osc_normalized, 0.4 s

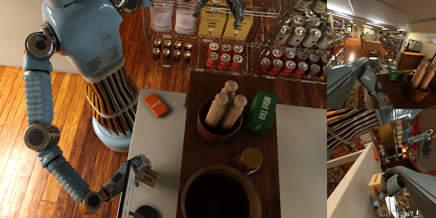R 568 -179 64, 46 34 -82, -47 88 10, 68, tips 16 48 128, 25 131 128, 7 133 128, -11 128 122, -28 130 106. L 398 289 511, 43 -62 -66, -80 -59 3, 108, tips 16 -23 126, 25 -155 127, 6 -155 127, -11 -156 122, -28 -156 103. Camera 775 -219 1157, -32 25 -91, 61 79 0

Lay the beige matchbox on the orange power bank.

[-0.308, 0.378, 0.045, 0.003, -0.006, -0.098, 0.02, 0.000, 0.000, 0.000, 0.000, 0.000, 0.000, 0.000, 0.000, 0.000, 0.000, 0.000, 0.000, 0.000, 0.000, 0.000, 0.000, 0.000, 0.000, 0.000, 0.000, 0.000, -1.00, 0.000, 0.000, 0.000, 0.000, 0.000, 0.000, 0.000, 0.000, 0.000, 0.000, 0.000, 0.000, 0.000, 0.000, 0.000]
